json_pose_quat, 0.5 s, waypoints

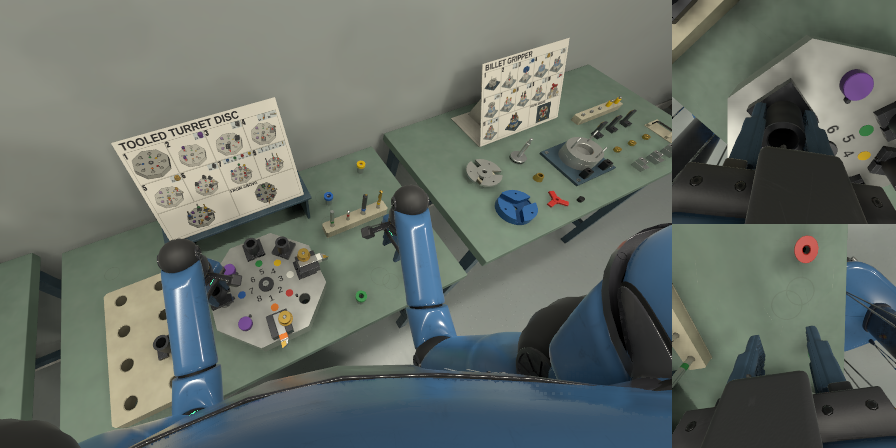R 438 -244 972, 0 0 -100, -97 -24 0, 46. L 412 240 952, 0 0 -100, 86 -52 0, 38. Base. Head -11 58. Camera 98 -13 1718, 52 -10 -85, -20 -98 0
{"right": {"position": [0.438, -0.244, 0.972], "rotation": [0.000, -0.788, 0.615, -0.002], "gripper": 0.046}, "left": {"position": [0.412, 0.240, 0.952], "rotation": [0.000, -0.870, -0.492, 0.000], "gripper": 0.038}, "base": [0.000, 0.000, 0.000], "head": [-0.199, 1.016]}

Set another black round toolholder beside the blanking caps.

{"left": {"position": [0.413, 0.240, 0.915], "rotation": [-0.001, -0.871, -0.492, -0.001], "gripper": 0.027}, "head": [-0.197, 1.016]}
